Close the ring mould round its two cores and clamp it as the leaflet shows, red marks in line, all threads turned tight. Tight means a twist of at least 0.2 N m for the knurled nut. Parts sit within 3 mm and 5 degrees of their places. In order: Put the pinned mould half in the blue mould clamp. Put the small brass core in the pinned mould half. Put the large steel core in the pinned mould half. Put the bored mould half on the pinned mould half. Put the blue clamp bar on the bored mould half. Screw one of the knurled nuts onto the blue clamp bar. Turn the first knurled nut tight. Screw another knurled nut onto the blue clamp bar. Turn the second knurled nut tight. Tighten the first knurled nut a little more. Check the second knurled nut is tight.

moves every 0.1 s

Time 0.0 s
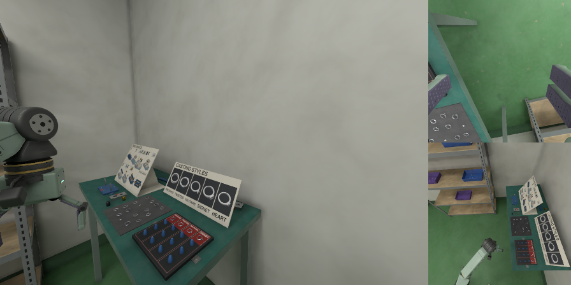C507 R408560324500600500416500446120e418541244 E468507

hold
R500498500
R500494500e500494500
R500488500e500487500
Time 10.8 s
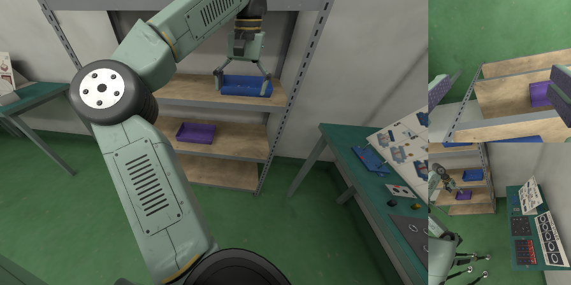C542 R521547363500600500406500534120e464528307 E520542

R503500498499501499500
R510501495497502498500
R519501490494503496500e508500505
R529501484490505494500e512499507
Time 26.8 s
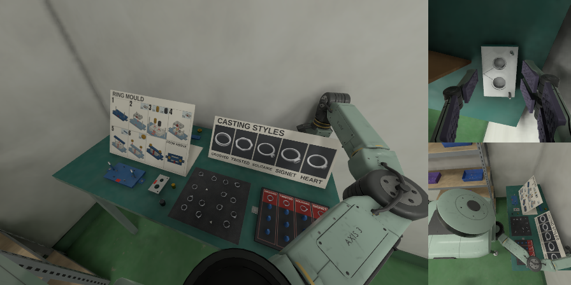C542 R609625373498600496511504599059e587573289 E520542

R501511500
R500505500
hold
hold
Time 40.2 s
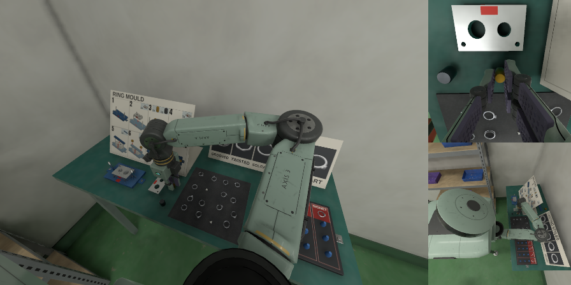C542 R461626332500600500536500593012e551558323 E520542

R498479501500501500500
R489470503500505500500
R477467506500510500500
R467474509500514500500
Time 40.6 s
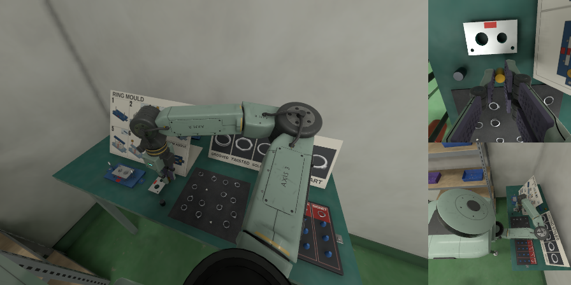C542 R456615333500600500543500590012e546552323 E520542

R463486510500517500500
R460491511500518500500
R461492511500518500500e462503513
R461492511501518501500e462512514
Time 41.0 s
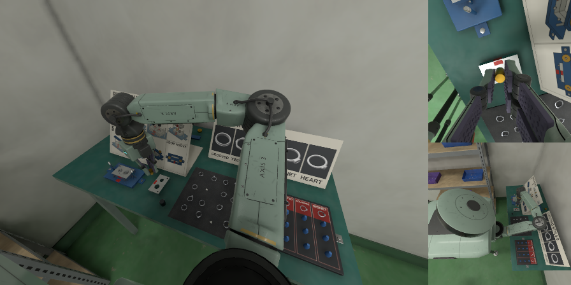C542 R440609338501600499565500576012e529549329 E520542

R460493511501518501500
R460492511501518500500
R460491511501518500500
R461491511501518501500
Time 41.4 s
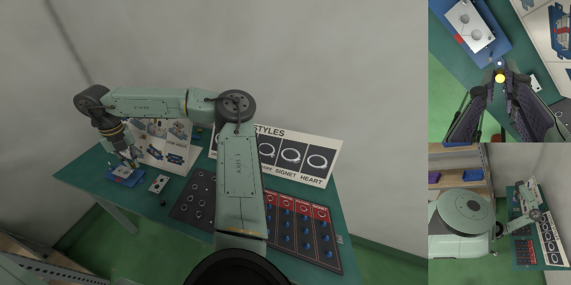C542 R422606342501600500583499555012e512549332 E520542

R462493511501517501500
R461495511501518501500
R464500510501517501500
R474517508501511501500
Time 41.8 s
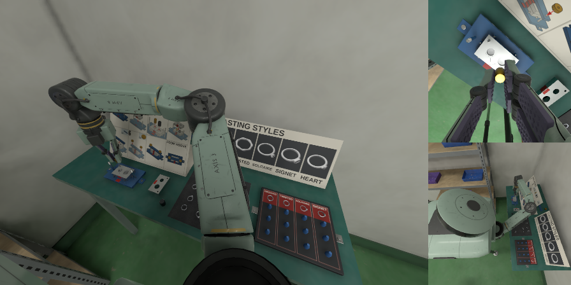C542 R406604347500600500595500532012e495548330 E520542

R486535505500506500500
R496536502
R499526500
R500512500501500501500
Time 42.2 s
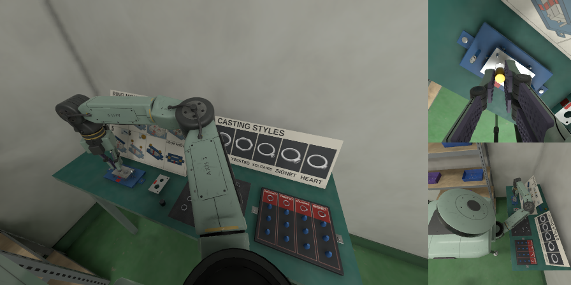C542 R402617348500600500596500526012e491555332 E520542

R501504500
hold
R500500500
hold
R500502500
